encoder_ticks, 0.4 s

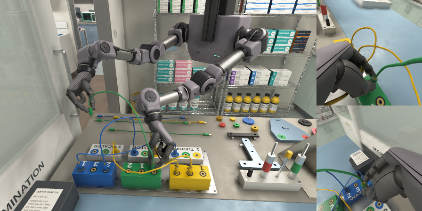R joints 74 -8 34 24 -65 32, 800 -57 222, 1 71 -70, 98 -14 -13, 1, tips 14 35 124, 21 57 126, 5 45 63, -12 43 56, -28 40 51. L joints 56 -18 32 -58 -82 151, 740 201 92, 69 16 -70, 38 -91 17, 0, tips 12 -36 124, 21 -55 125, 5 -45 63, -12 -43 56, -28 -40 51. Torso joints 543. Base. Camera 1047 487 537, -65 -58 -48, -67 74 1
2890,1957,2435,2326,1308,2409,1,14,35,124,21,57,126,5,45,63,-12,43,56,-28,40,51,2681,1841,2410,1385,1120,3771,0,12,-36,124,21,-55,125,5,-45,63,-12,-43,56,-28,-40,51,543,0,0,2048

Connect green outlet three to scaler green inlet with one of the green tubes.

2884,1956,2447,2324,1303,2412,0,17,45,122,20,48,122,5,44,64,-12,42,56,-28,40,51,2670,1844,2401,1382,1131,3783,0,18,-61,114,19,-32,114,5,-45,63,-12,-43,56,-28,-40,51,543,0,0,2048
